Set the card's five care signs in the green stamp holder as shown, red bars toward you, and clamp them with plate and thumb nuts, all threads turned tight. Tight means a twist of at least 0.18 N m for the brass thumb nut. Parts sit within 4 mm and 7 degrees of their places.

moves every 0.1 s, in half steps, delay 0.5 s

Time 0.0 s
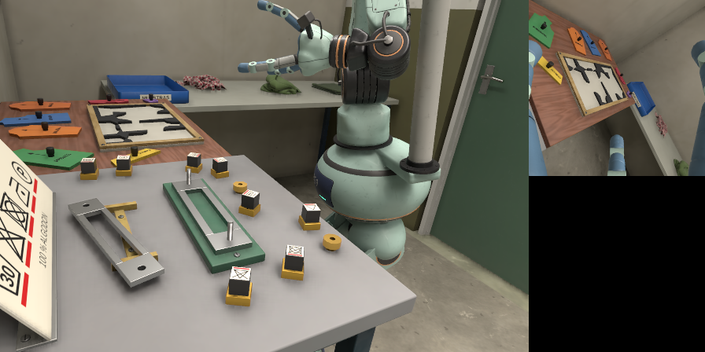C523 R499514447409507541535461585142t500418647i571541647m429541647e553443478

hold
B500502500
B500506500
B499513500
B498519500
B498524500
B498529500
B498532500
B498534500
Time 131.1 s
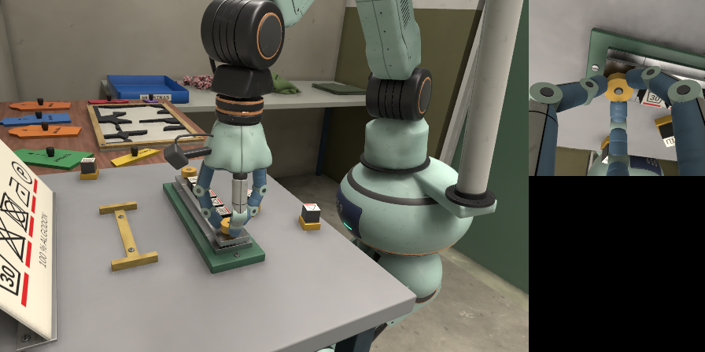C523 R494566362500600500482500598020t500482645i520506646m488509645e538459422

Rt500493500i503506500m490503500
Rt500492501i501507500m489503501
Rt500496501m493502501
R502500499500496500500m497501501
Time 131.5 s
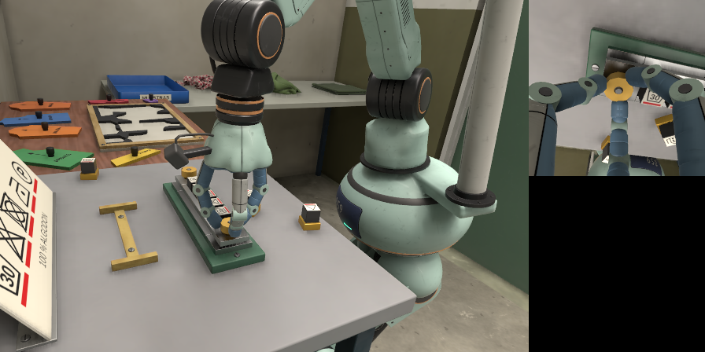C523 R494566363500600500483500599024t500480645i523505646m488511645e538459422

R499500498500476500500
R497500499500454500500
R496500500500440500500
R497498499500434500500i499501500
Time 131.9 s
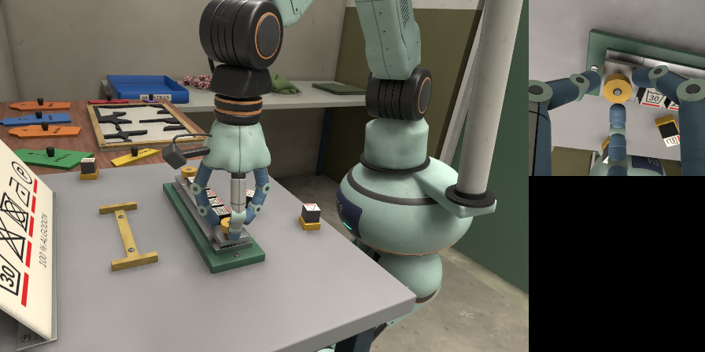C523 R493566363500600500484500599038t500472646i525512646m478513646e538459422

R498498501500448500500
R498500501500466500500
R498500501500484500500
R500500500
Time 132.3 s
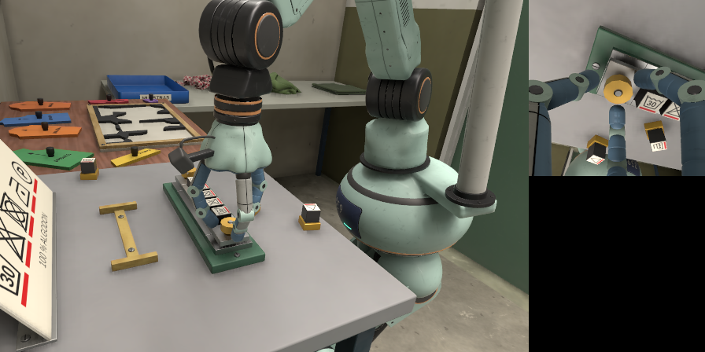C523 R493566362500600500462500592039t500472646i524513646m476514646e538459422

hold
hold
Rt500504500i497498500m503498500
hold
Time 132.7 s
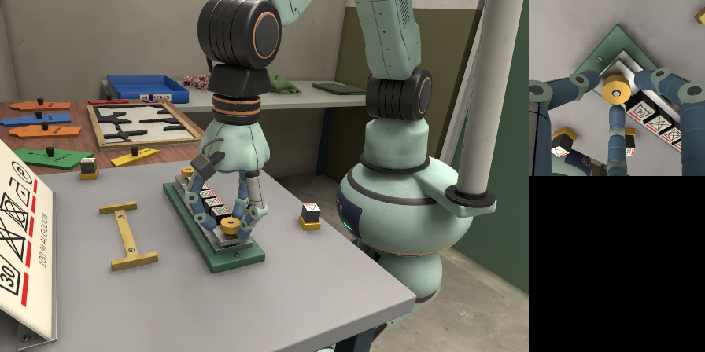C523 R493566362500600500433500574039t500472646i524514646m476514646e537459422

Rt500504500i497498500m503498500
Rt500504500i497498500m504498500
Rt500504500i497498500m503498500
Rt500504500i497498500m504498500
Rt500502500i497498500m504498500
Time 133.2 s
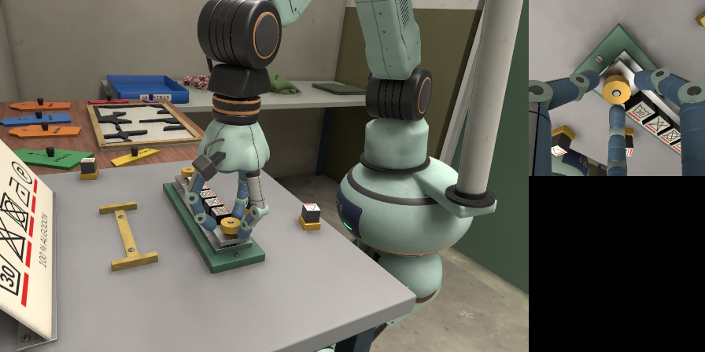C523 R493566362500600500433500574038t500473646i523514646m477514646e537459422

Rt500499500i501500500m504498500
Rt500505498i495497498m505497498
Rt500518492i479488488m520488488
Rt500525487i471483480m528484480
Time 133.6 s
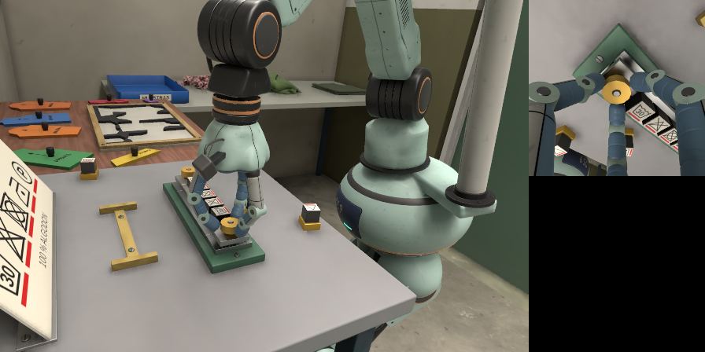C523 R493566362500600500433500574028t500479646i519511646m481511646e537459422

hold
R500500500500502500500i474483482m526484481
R500498500500512500500t500526485i472481478m529482477
R500498500500526500500i472481479
R500498500498532501500t500523487i475483482m525483481
R499498498498534501500i474484482m524482482
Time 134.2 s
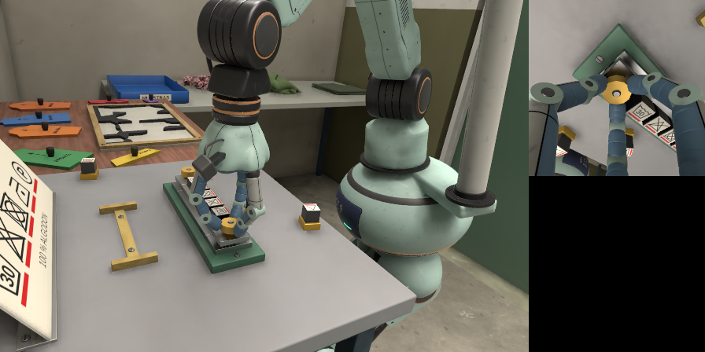C523 R493566362500600500433500574021t500481646i516511645m485509646e537459422

R499498498500534500500t500526485i469484478m526480478
R499498498500534500500t500528482i465483474m528477475
R498498496500532500500t500531480i462483470m529474471
R497498497500528500500i461484469m527473472
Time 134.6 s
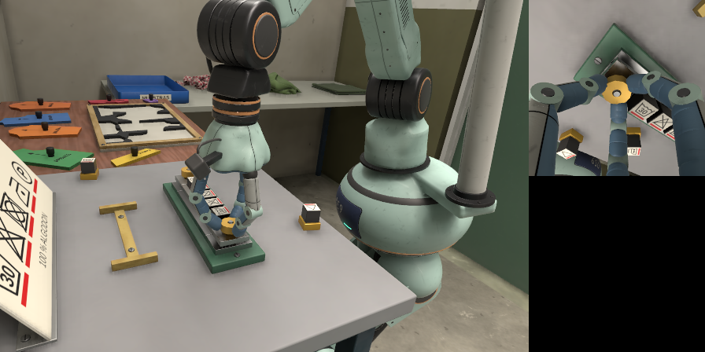C523 R493566363500600500443500582021t500481646i517509645m487511645e537459422

R497498497500520500500i460485469m526471472
R497498497500512500500i459487470m524470473
R495498498500508500500
R495498498500508500500t501530480i458488469m523468472
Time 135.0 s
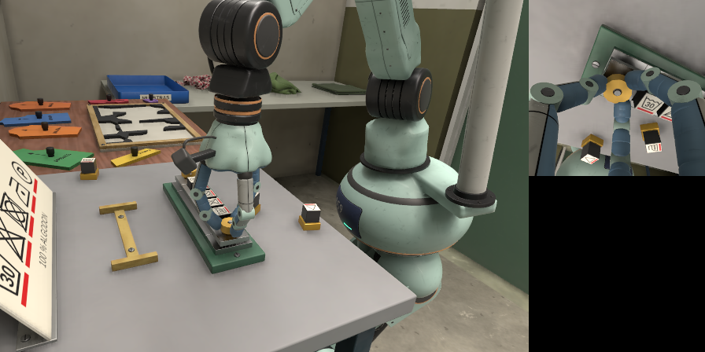C523 R493566363500600499464501593021t500482646i519506645m490513645e538459422

R495498498500508500500
R495498498500508500500t501530480i457490469m522467472
R495498498500510500500
R500500500500498500500t501530480m521466472
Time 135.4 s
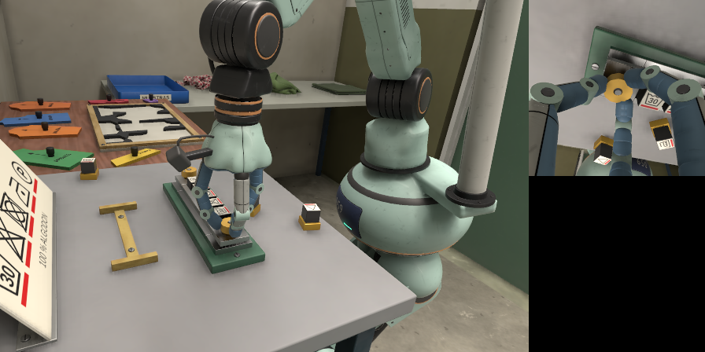C523 R493566363501600499475501597021t500482646i520505645m492514644e538459422

Rt501530480i456491469m521465472
Rt501530481m521465472
Rt502531480m521465471
Rt502531480i456491468m521464471
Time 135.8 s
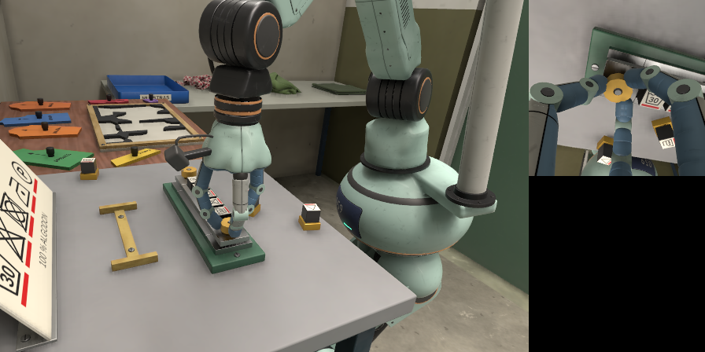C523 R493566363501600499479501598021t500482646i520505645m492514644e537459422

Rt501518490i472491484m515477485
Rt500502499i497499499m502498499
Rt500498500i501501500m498501500
Rt500497500i502503500m496502500
R497502499t500494500i503505500m490502500
Rt500492500i504507500m488502501
Rt500495501i501506501m489499502
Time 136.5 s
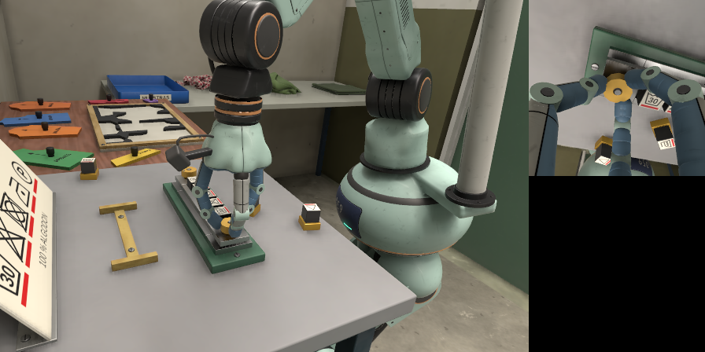C523 R493566363500600499476501597021t500481646i520505645m491513644e538459422

hold
R500496500m497498501
R500488500500498500500
R498474505500490500500
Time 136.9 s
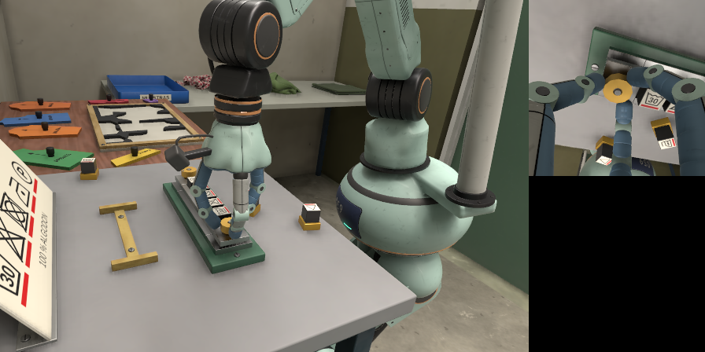C523 R493567363501600499477501597029t500477646i523507646m487516645e538459422

R494452511500476500500i499500500
R489442520500456500500
R485450531500436500500
R481466537500420500500
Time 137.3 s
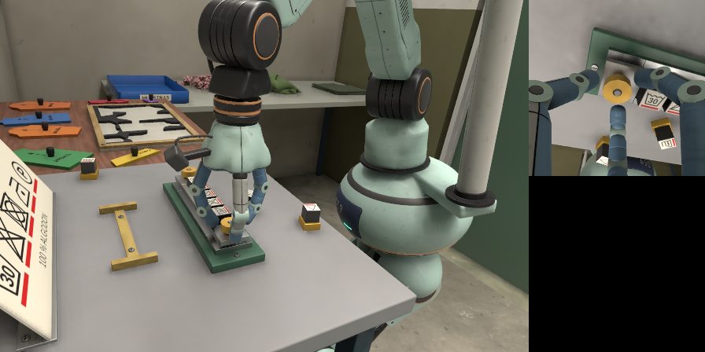C523 R493566363501600499477501597040t500472647i525513647m477515646e538459422

R478484540500412500500
R479496542500408500500
R479500542500408500500
R479500542500408500500
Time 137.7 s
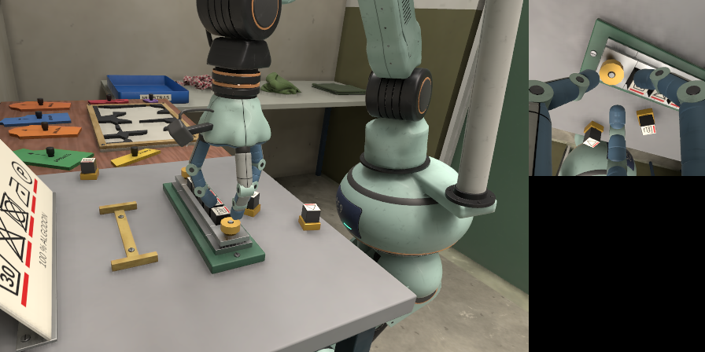C523 R492557365500600499459501591039t500472647i524513647m476514647e540456426

R479500542500408500500
R478500540500410500500
R479500542500408500500
R478500540500410500500
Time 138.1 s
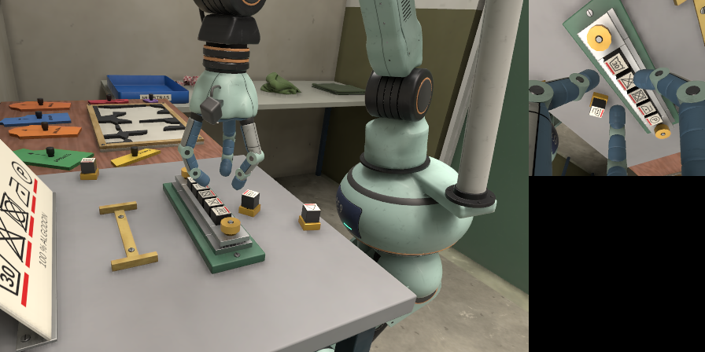C523 R488553373500600499414501550039t500472647i524513647m476514647e541453432

R478500540500408500500
R479500542500408500500
R479500542501408502500
R479500542501410502500
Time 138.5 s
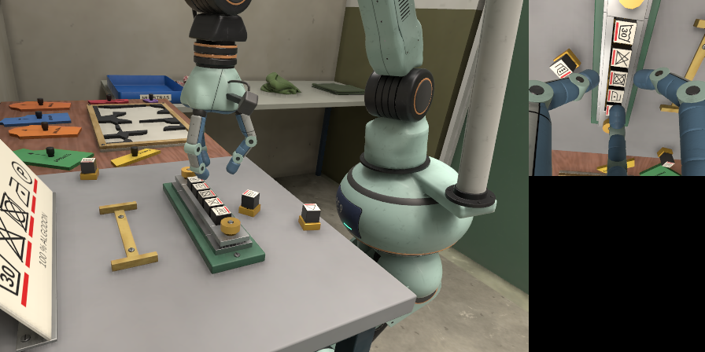C523 R483553383501600499401500484039t500472647i524513647m476514647e540452436

R479500542500408500500
R479504542500408500500
R480514539500410500500
R481526537500416500500
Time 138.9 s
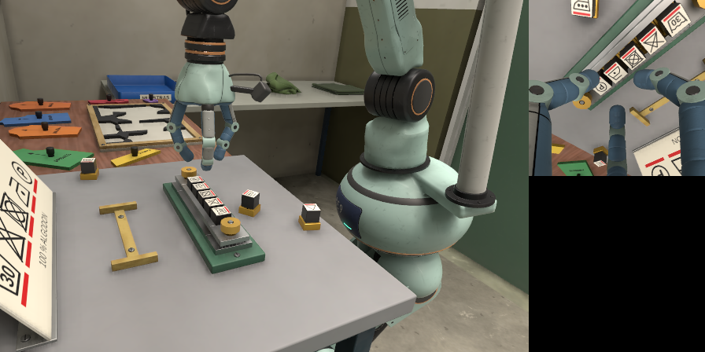C523 R479553392501600499434500425039t500472647i524513647m476514647e540451439

R484542529500432500500
R490544522501454502500
R494534511501474502500
R499516503500490500500
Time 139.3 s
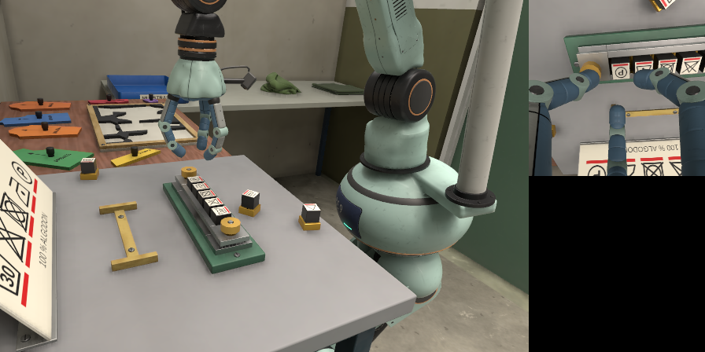C523 R474553401500600499495499400039t500472647i524513647m476514647e539451442

hold
hold
hold
hold
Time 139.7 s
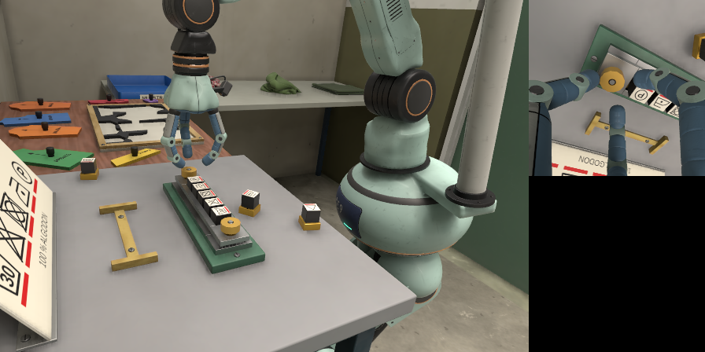C523 R471561407500600500545499410039t500472647i524513647m476514647e535453443

hold
R496506500501500502500t500504499i496498499m503497499
R492510497t500514494i483490492m516490492
Rt500505498i493496498m506496498
R497502499t500514494i483490491m517490491
Rt500498502i499500501m500501502
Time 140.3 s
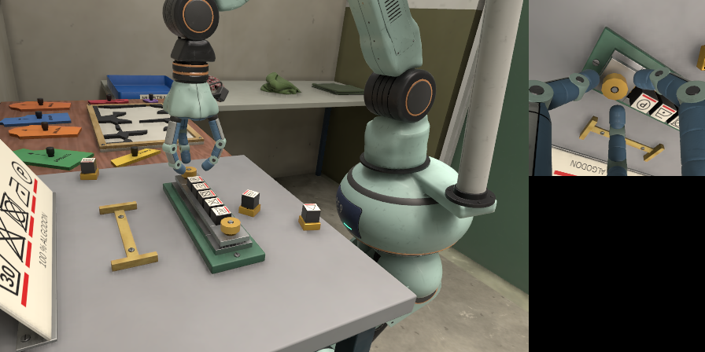C523 R471563408500600500549500413039t500472647i524513647m476514647e535453442

Rt500506498i488494494m511494495
Rt500496503i499501501m500501501
Rt500509496i484492491m515492492
Rt500519489i471485479m527485480
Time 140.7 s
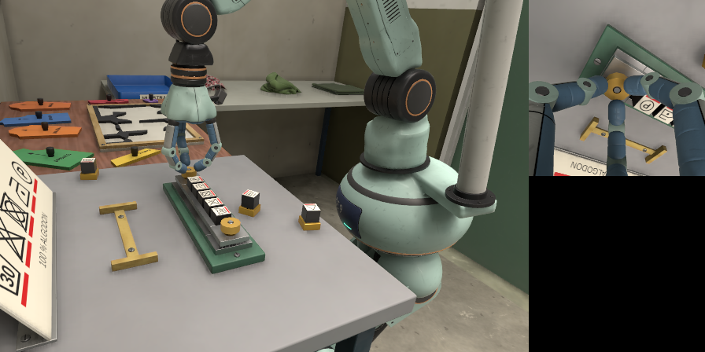C523 R470564407500600500549500413019t500481643i515508643m485508643e534454442

Rt500522486i467482473m531482474
R498502501500504500500
R498502501500528500500t500522485
R499502503501556502500
R499502503501586502500
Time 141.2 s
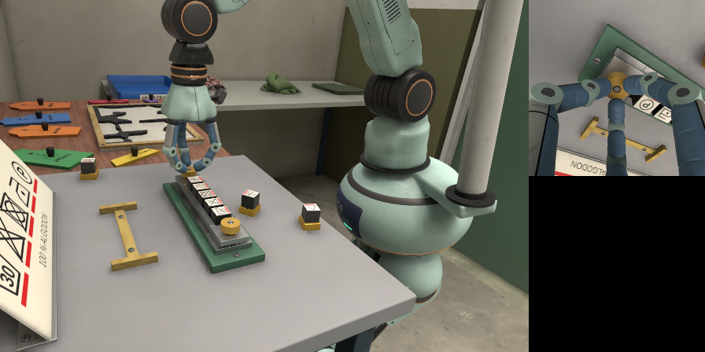C523 R470564407500600500549500413015t500486643i515507644m486508644e534454442

R499502503500606500500
R499502503500618500500
R499504503501618502500
R499504503501618502500
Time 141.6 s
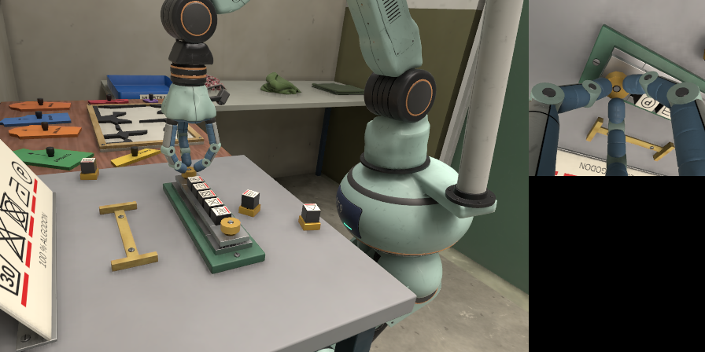C523 R470564407500600500536500407015t500486643i515507644m487507644e534454442

R499504503500620500500
R501504502500620500500
R501504502502620499500
R500504500503622501500
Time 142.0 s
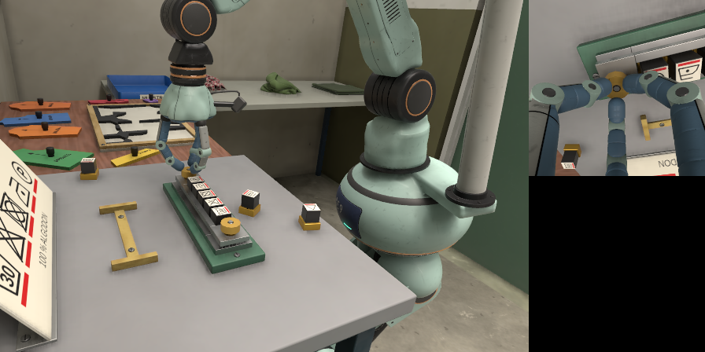C523 R469564407500600500460500408015t500486643i515506644m487507644e534454442

R500504500501620502500
R500504500501620502500
R500504500500622500500
R499504498500620500500
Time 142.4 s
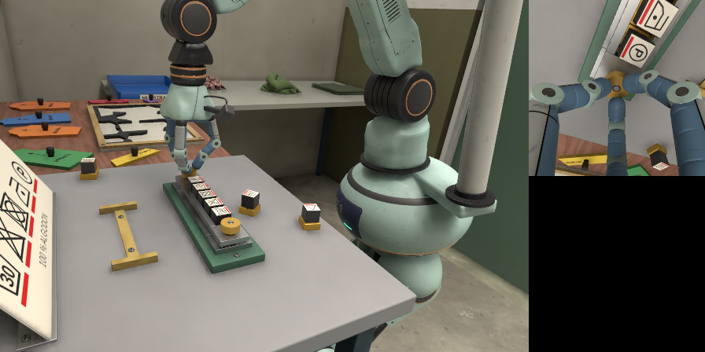C523 R469564407500600500404500472015t500486643i516506644m487507644e534454442

R499504498500622500500
R497504499500620500500
R497504499502618499500
R497504499502620499500
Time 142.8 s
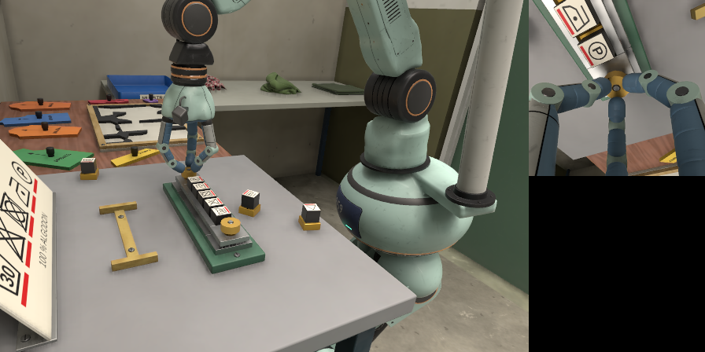C523 R470564407499600500417499556015t500485643i516506644m488507644e534454442

R497504499501620502500
R496504500501598502500
R496504500500574500500
R496504500500542500500
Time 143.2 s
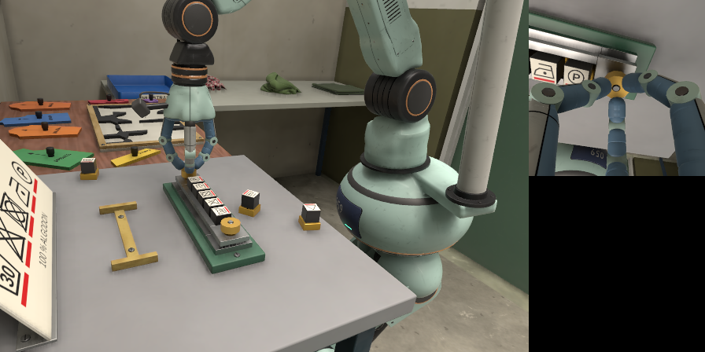C523 R470564407500600500490500599015t500485643i516505644m488507644e534454442

R496504502
hold
hold
R496502502t500520487i468489476m525480477
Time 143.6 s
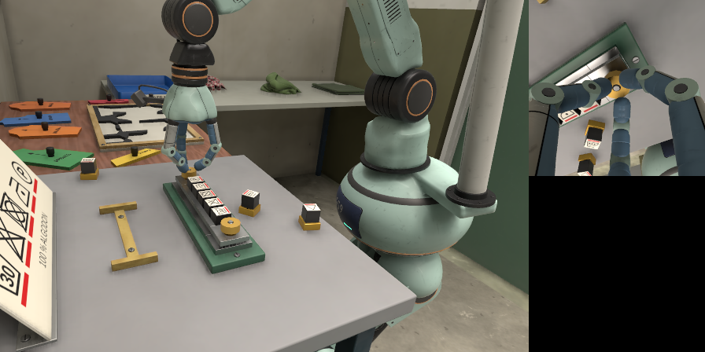C523 R470564407500600501562500578017t500486643i519500644m491513644e534454441

R496500502500492500500t500509495i480495488m513488490
R496496502498470501500t500495502i498505500m496498501
R496492502498448501500t500489504i506509503m489503503
R498492501501420502500t500487504i508509503m488502503
R500498500501400502500t500493502i505511503m489499502
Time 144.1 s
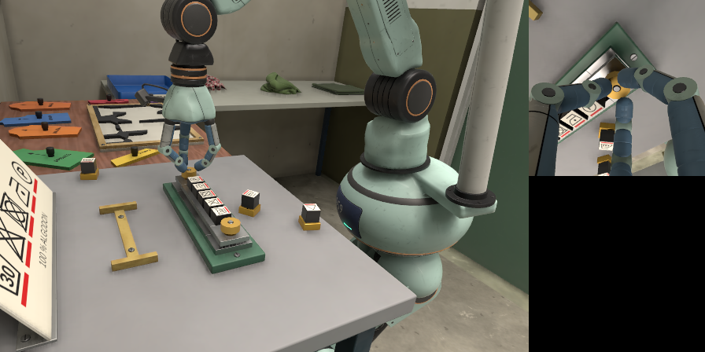C523 R470564407500600501571500571017t500486643i518499644m491514643e533454441

R500500500500390500500i500507501m495498501
R500500500499386498500i499503500m499498500
R500500500499388498500t500501500
R500500500500388500500
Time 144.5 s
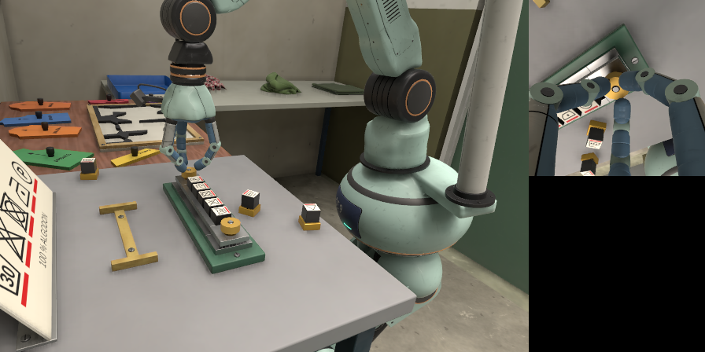C523 R469563407500600500554500584021t500482645i517503644m487513645e534454442

R500500500500388500500
R500500500500388500500
R500500500502386499500
R500500500502386499500
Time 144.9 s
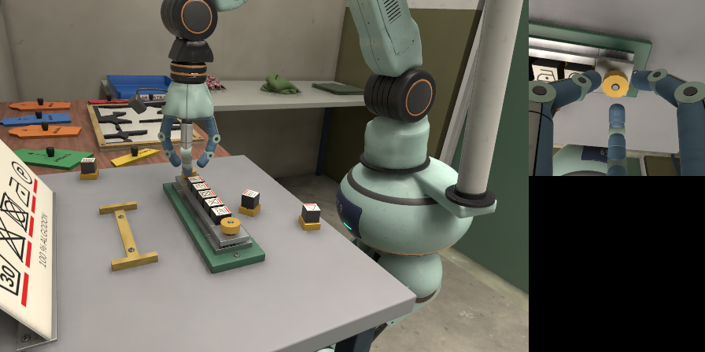C523 R469563407500600500479500598035t500474647i522513647m478513647e534454442

R500500500499386498500
R500500500499388498500
R500500500500388500500
R500500500500386500500
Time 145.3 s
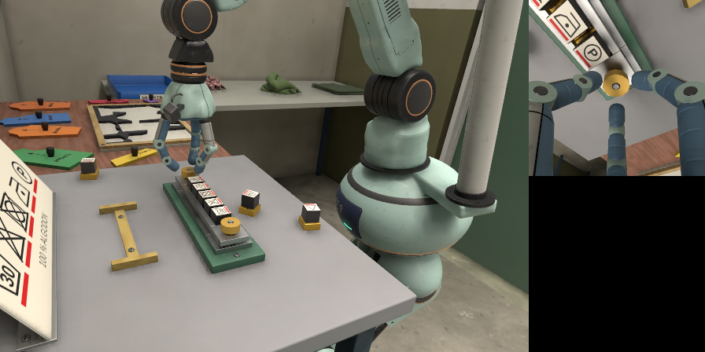C523 R469563407499600500413499550034t500475647i522512646m478513647e534454442

R500500500500388500500
R500500500502388499500
R500500500502388499500
R500502500499388498500
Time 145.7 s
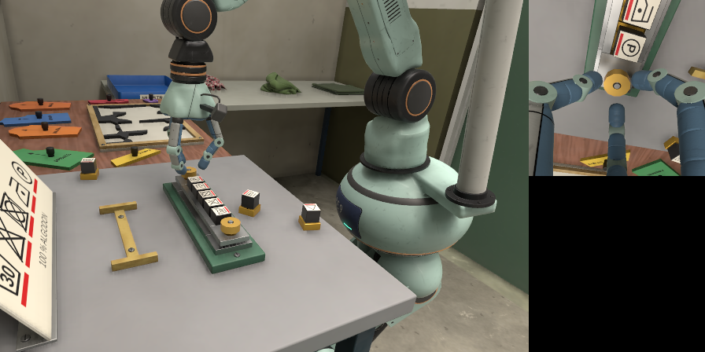C523 R469563407500600500405500468034t500475647i522512646m478513647e534454442

R500500500499388498500
R500500500500390500500
R499500498500406500500
R500500500500432500500
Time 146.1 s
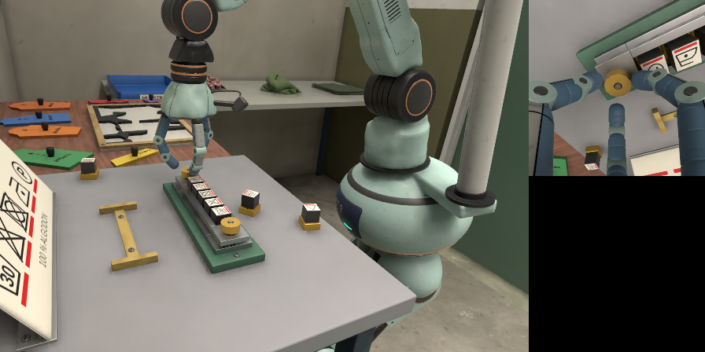C523 R470563407499600500460500408034t500475647i522512646m478513647e534454442

R500504500500462500500
R500510500
R500514500
R500514500
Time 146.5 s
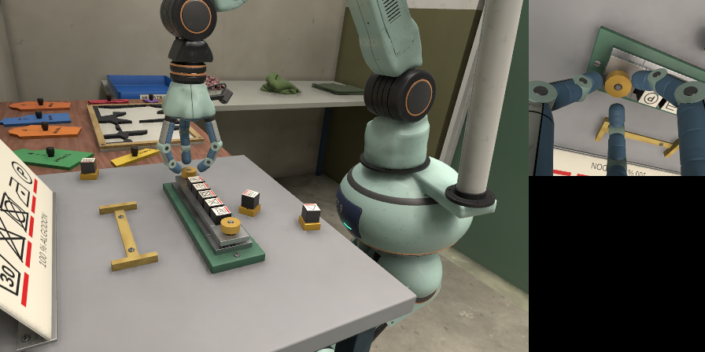C523 R469563407500600500542500409034t500475647i522512646m478513647e534454442

hold
R500504500
hold
hold
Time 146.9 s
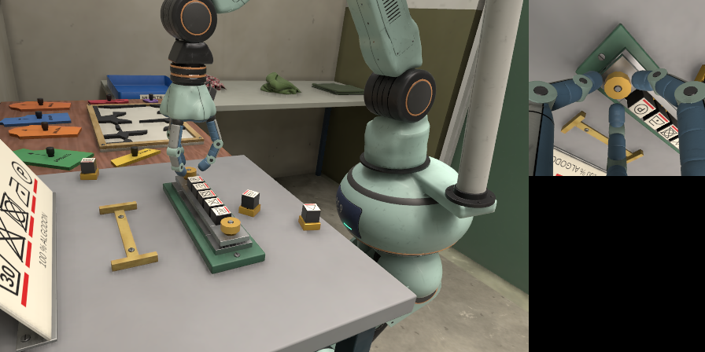C523 R469564407500600500568500427034t500475647i522512646m478513647e533454442

Rt500506500i496498500m504498500
hold
Rt500506500i496498500m504497500
Ri496498500m505497500
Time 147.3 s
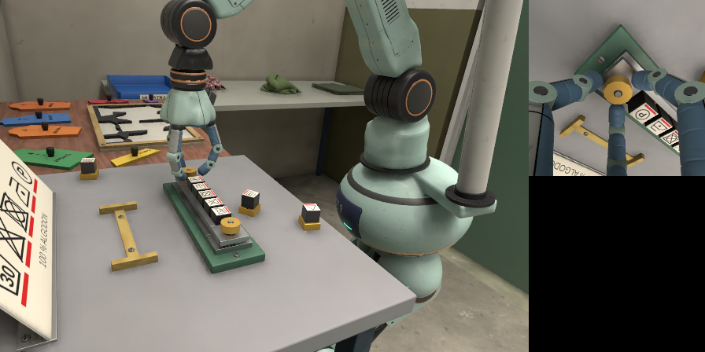C523 R469566407500600500568500427034t500475647i522512646m478513647e533455441

Rt500500499i499500500
Rt500508496i492495496m508496496
Rt500521490i477487486m522487486
Rt500526486i471483479m528484479
R500500500500502500500i471484480
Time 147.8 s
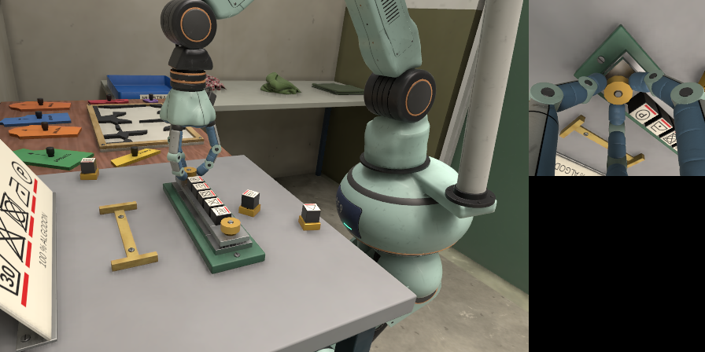C523 R469566407500600500568500427026t500480647i519511647m482511647e533455441

R502498499500512500500t500526485i468482477m530482477
R502498499500526500500t500528482i465480472m533481473
R502498499500532500500t500531479i462479468m535479469
R502498499500532500500
R502498499500532500500i461482469
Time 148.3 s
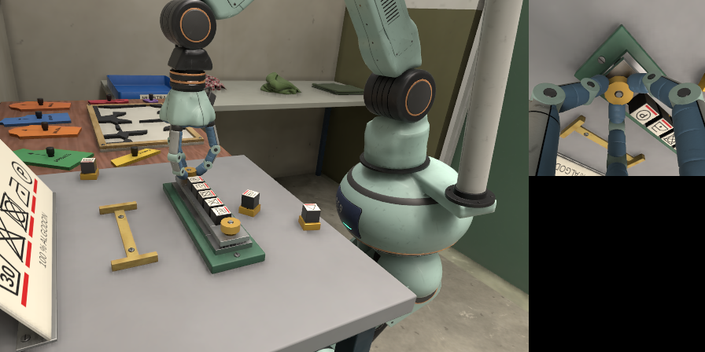C523 R469566407500600500568500427021t500483646i517510646m484509646e533455441

R502498499500530500500m533476469
R502498499500528500500i460485469m532474470
R504498498500526500500
R504498498500524500500t500530480i458488468m530472470
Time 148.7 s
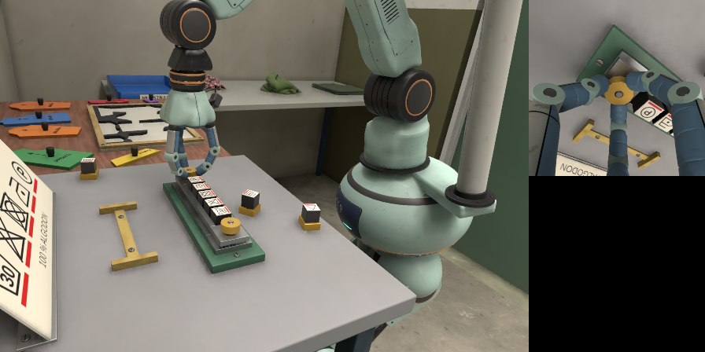C523 R469566407500600500553500415020t500483646i518507646m486511646e532455441

R504496500500520500500i457490468m528471471
R504496500500516500500
R504498498498514501500t501530481i456492468m527469471
hold
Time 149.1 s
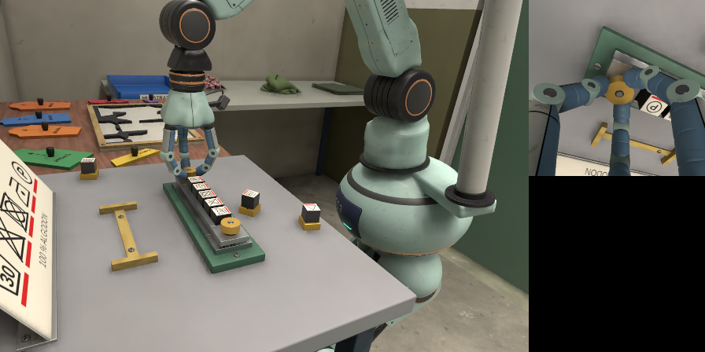C523 R469566407500600500535501406020t500484645i520504645m489513645e532455441

R504496498500506500500t501530481i455494469m526467470
R504496498500506500500
Rt501530481i454495468m526466469
R504496498500506500500t501530481i454496468m525465469
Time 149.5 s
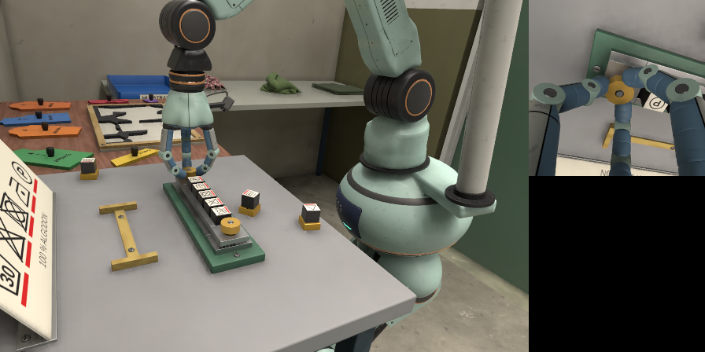C523 R469567407500600501523501403020t500484645i520502645m490514645e532455441

Rt502529481i454497468
R504496498499506498500t502530481m525464469
Rt502530481i453498468m524463469
R502500499500500500500t502530481i453499468
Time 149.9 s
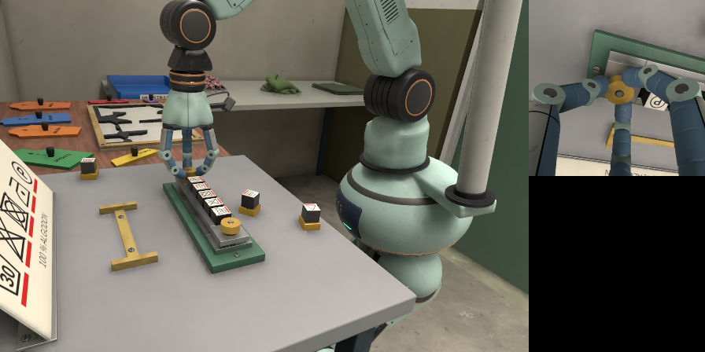C523 R469566407499600500520500402020t500484645i520502645m490514645e533455441

Rt502529481m524462468
Rt502529481i452500468m523461468
Rt502529481i452501468
Rt503529481m523460468
